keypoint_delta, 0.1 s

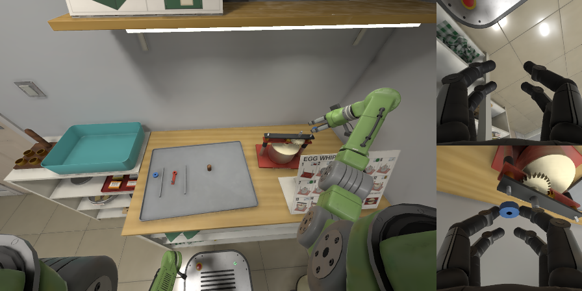R 467 504 543, -25 85 47, -88 0 -47, 24, tips 19 -19 147, 18 21 147, -18 14 145, -18 -16 145. L -262 1073 3, -23 97 -11, -45 -21 -87, 40, tips 18 28 147, 18 -28 147, -18 -28 147, -18 28 147. Base. Camera 1619, 0 77 64, 100 0 0

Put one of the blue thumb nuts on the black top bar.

R498500499487501494514501508t500505498i500494499m500501500r500499500 L500500500502501504498499496i500500500m500500500r500501500 B500500500
